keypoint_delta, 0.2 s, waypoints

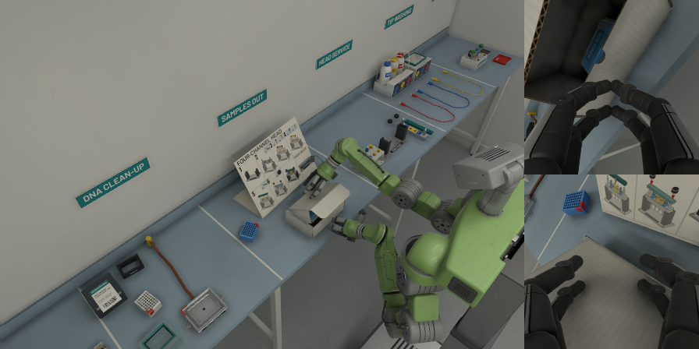R 149 1300 1190, -61 75 -26, 11 40 91, 68, tips 18 -42 147, 18 42 147, -18 42 147, -18 -44 147. L 247 1366 1036, -57 55 61, 69 72 0, 0, tips 19 5 146, 18 -8 146, -18 -6 146, -18 7 146. Base. Camera 1429, -3 71 70, 100 5 0

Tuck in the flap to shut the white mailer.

R500500500499499496500502505t500500500i500500500m500500500r500498500 L503477503511519489511519495t500496499i500504499m500504498r500496498 B500500500
